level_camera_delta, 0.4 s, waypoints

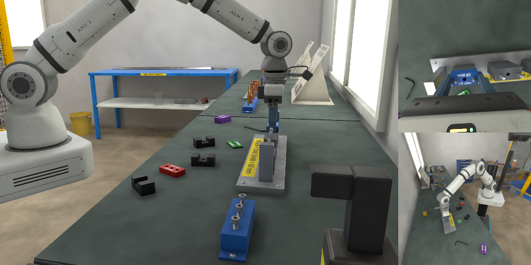R 205 250 950, -1 100 -1, -25 -1 -97, 60. Base. Camera 323, -1 27 96, 100 2 0

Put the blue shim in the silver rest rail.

R499502500500500500511 B500500500
